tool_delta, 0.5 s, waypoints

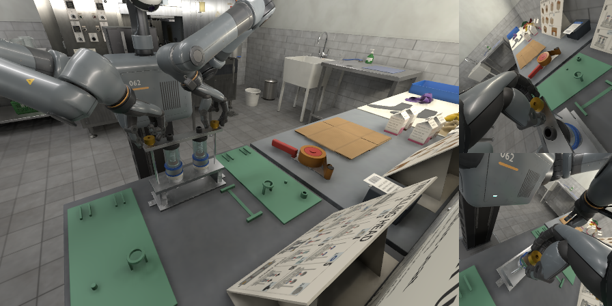R -216 287 502, -4 100 4, 52 -1 85, 36, tips 17 21 123, 26 73 125, 6 73 124, -13 40 66. L -40 287 620, 0 100 1, -85 0 -52, 36, tips 17 -21 123, 26 -73 125, 6 -73 124, -13 -40 66. Base. Camera 527, 2 55 84, 100 -4 0

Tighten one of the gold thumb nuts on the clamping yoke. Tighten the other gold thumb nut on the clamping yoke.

R499504499508502365501t500500500i500499500m500500500r500500500 L500498500499500365501t500500500i500499500m500501500r500500499 B500500500
